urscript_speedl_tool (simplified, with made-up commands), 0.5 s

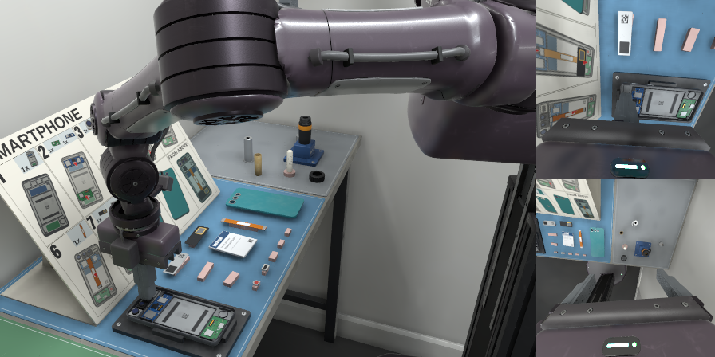R 41 169 1014, 0 100 0, 17 0 99, 110. L -190 511 571, -1 100 0, 93 1 -36, 0. Base. Camera 548, 0 48 88, 100 1 0

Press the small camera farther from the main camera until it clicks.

right: speedl(in_tool([0.003, -0.001, 0.001, 0.00, 0.00, 0.00]), a=5)
right: rq_move(0)
left: speedl(in_tool([0.006, 0.006, -0.026, -0.01, 0.02, 0.00]), a=5)
left: rq_move(199)
set_base([0.000, 0.000, 0.000])
